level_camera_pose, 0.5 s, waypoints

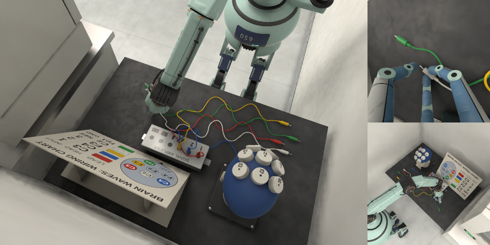R -119 825 459, -24 91 33, 53 41 -75, 21, tips 0 -33 147, 11 1 145, -11 1 145. Base. Camera 839, -1 91 42, 100 1 0
R470706365476591533553541425021t500500500i500500500m500500500 B500500500

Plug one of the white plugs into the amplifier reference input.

R473702364476591533553541425006i484498492m517499491
